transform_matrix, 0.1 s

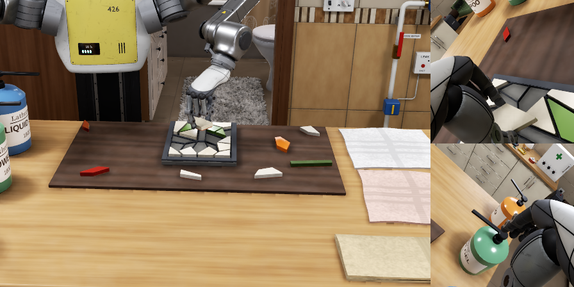R 614 -239 321, 0 0 -100, 100 0 0, 104, tips 9 -10 133, 25 112 135, 7 113 135, -11 113 131. L 611 261 82, 0 -1 -100, -65 76 0, 22, tips 14 -24 134, 16 -77 136, 7 -49 68, -12 -47 60. Base. Camera 2103 89 733, -89 13 -43, 13 99 1
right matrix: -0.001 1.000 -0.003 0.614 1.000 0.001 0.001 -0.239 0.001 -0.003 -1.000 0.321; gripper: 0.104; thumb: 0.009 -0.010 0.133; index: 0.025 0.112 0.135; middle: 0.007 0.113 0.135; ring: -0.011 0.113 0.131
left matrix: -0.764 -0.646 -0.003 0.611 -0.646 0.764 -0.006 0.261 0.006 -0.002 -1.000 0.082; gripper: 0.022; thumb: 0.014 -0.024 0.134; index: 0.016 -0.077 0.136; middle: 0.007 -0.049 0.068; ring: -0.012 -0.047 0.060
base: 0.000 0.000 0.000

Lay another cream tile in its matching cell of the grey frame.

right matrix: 0.000 1.000 -0.002 0.614 1.000 0.000 0.000 -0.238 0.000 -0.002 -1.000 0.322
left matrix: -0.698 -0.716 0.001 0.613 -0.716 0.698 0.000 0.293 -0.001 -0.001 -1.000 0.065; gripper: 0.007; thumb: 0.014 -0.037 0.132; index: 0.018 -0.065 0.133
